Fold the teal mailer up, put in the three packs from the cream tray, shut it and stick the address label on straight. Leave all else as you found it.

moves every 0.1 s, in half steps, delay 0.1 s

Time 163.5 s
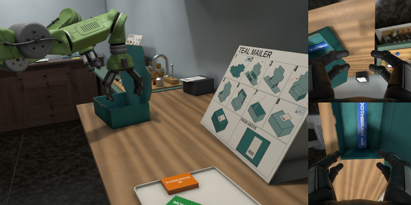C516 R468562501502600502589498546090t518447647i518553646m482553647r482447646e410507446 L427550584534594504488500599046t519531631i518469630m482469630r482531630e358526531

R549494373498498500500
R543498371498494500500
R538502368496488500500
R536504366496486500500
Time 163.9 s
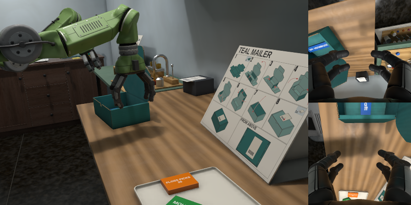C516 R477561477501600502588498548090t518447647i518553646m482553647r482447646e409508438 L427550585534594504488500599046t519531631i518469630m482469630r482531630e358526531

R536504366498486500500
R534504366498484500500
R534506366498484500500
R534506368498486500500
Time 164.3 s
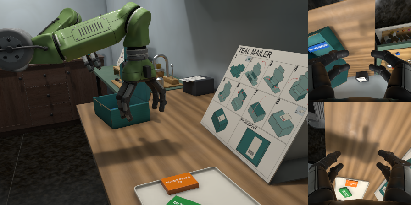C516 R486562445501600501581499559090t518447647i518553646m482553647r482447646e411510428 L427550584534594504488500599046t519531631i518469630m482469630r482531630e358526531

R534506368498486498500
R532506366498484498500
R532504366498484498500
R534504366498484498500
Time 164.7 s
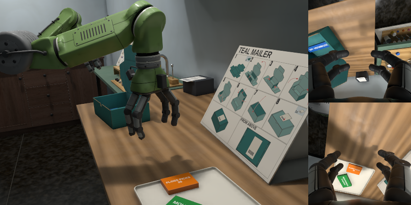C516 R493563416501600501574499567090t518447647i518553646m482553647r482447646e418512421 L427550584534594504488500599046t519531631i518469630m482469630r482531630e358526531

R534504366498484498500
R534504368498486498500
R533508370496486498500
R531514372496486498500
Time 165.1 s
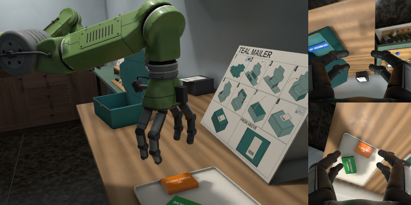C516 R500564391500600502567498574090t518447647i518553646m482553647r482447646e427511412 L427550584534594504488500599046t519531631i518469630m482469630r482531630e358526531

R524532398498488498500
R513558443
R503558480
R500530496
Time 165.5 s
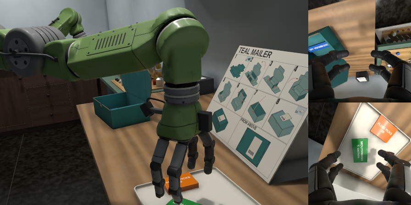C516 R506572370500600502560499580090t518447647i518553646m482553647r482447646e436511401 L427550584534594505488500599046t519531631i518469630m482469630r482531630e358526531

hold
hold
hold
hold
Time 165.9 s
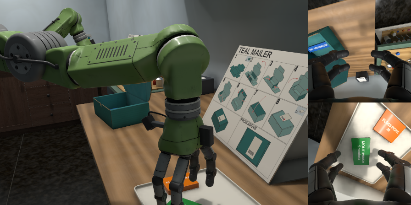C516 R506576370501600501561499580090t518447647i518553646m482553647r482447646e435513401 L427550584534594504488500599046t519531631i518469630m482469630r482531630e358526531

hold
R496498502
hold
hold
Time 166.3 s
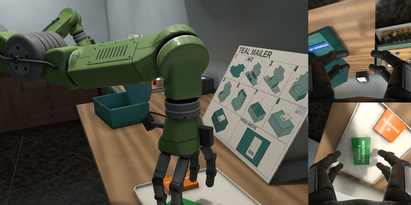C516 R506577370501600501561499580090t518447647i518553646m482553647r482447646e435513402 L427550584534594505488500599046t519531631i518469630m482469630r482531630e358526531

hold
R496516502t500503499i500496500m500497500r500503500
R496534502500498500500t500509499i500491500m500491500r500509500
R498538502t500512500i500487500m500488500r500512500
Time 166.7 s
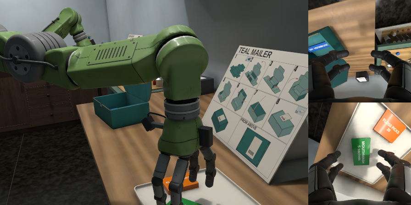C516 R506579370501600500560499580087t518448647i518551646m482552646r482448646e435514402 L427550584534594505488500599046t519531631i518469630m482469630r482531630e358526531

R498534502t500510500i500487500m500488500r500512500
R498528502i500488500m500488500r500512500
R498518502t500504500i500494500m500489500r500511500
R498508502t500505500i500501500m500495500r500505500
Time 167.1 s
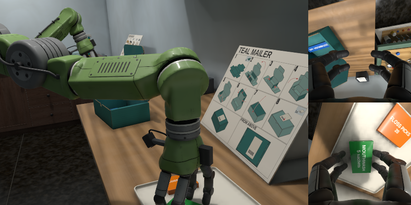C516 R506587370501600501560499580061t518460646i518537646m482537647r482463646e436516402 L427550584534594505488500599046t519531631i518469630m482469630r482531630e358526531

Rm500495500r500505500
R496502502t500505500m500501500r500500501
Rt500505500
Rt500501500
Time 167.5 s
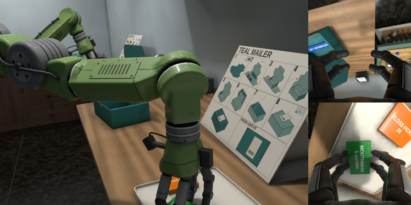C516 R506587370501600500560499580058t518465647i518538646m482535647r482465647e435517402 L427550584534594505488500599046t519531631i518469630m482469630r482531630e358526531

Rt500509498i500484498m500483497r500515497
Rt500519495i500469492m500467490r500530491
Rt500528491i500460486m500459484r500541484
Rt500526491i500464487m500462485r500539485
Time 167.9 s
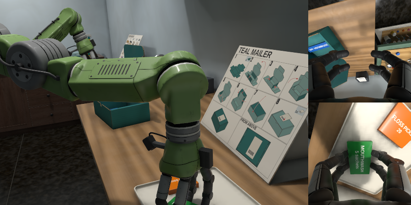C516 R506587370501600500560500580050t519467646i518533646m482533646r482466646e435517402 L427550584534594505488500599046t519531631i518469630m482469630r482531630e358526531

Rt500525492i500468489m500465487r500536487
Rt500522494i500470491m500467489r500534489
R498498502t500521494i500471492m500468490r500532490
R498478502t500520494i500472492m500469490r500531490
R496448502t500519495i500473493m500470491r500530491
R494410506500502500500m500471491
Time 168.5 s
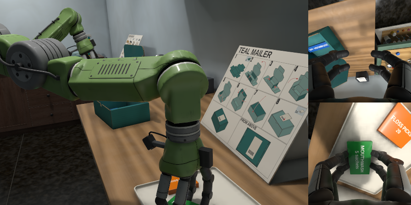C516 R506584370501600500560499580050t519468646i518534646m482533646r482467646e435515402 L427550584534594505488500599046t519531631i518469630m482469630r482531630e358526531

R491390523500504500500i500474493
R482414563500506500500
R470452602500510502500
R467478622502514502500r500529492
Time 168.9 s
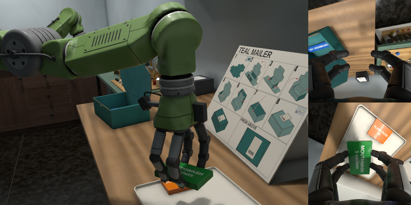C516 R504567377502600500562499578050t519468646i518534646m482533646r482467646e431511406 L427550584534594505487500599046t519531631i518469630m482469630r482531630e358526531

R467488628502516502500
R465494628502516502500
R465496628502514502500e461504544
R465494626502514502500e466512540
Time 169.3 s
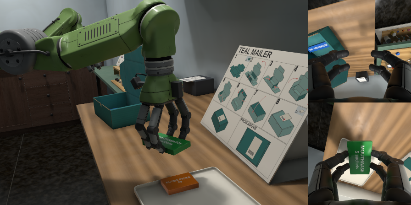C516 R497563404502600499571499571050t519468646i518534646m482533646r482467646e421511418 L427550584534594505487500599046t519531631i518469630m482469630r482531630e358526531

R465494626502514502500e472518538 Le502500502
R465494628502514502500
R465494628502516502500t500518495i500475493m500472492r500528492
R465494628502516502500
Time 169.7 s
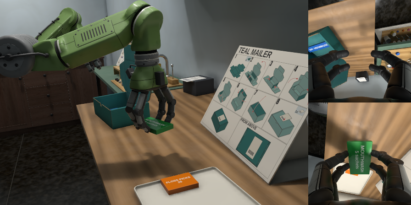C516 R489562435501600499579499562050t519468646i518534646m482533646r482467646e412513428 L427550584534594505487500599046t519531631i518469630m482469630r482531630e358526531

R467494626502514502500
R467494626502514500500
R465496628504514500500
R463494628504514500500
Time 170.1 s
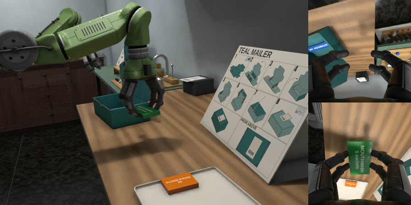C516 R482561463501600499585499553050t519468646i518534646m482533646r482467646e411509436 L427550584534594505488500599046t519531631i518469630m482469630r482531630e358526531

R463496626502512500500
R457500625502508502500
R451504621502506502500
R451504615
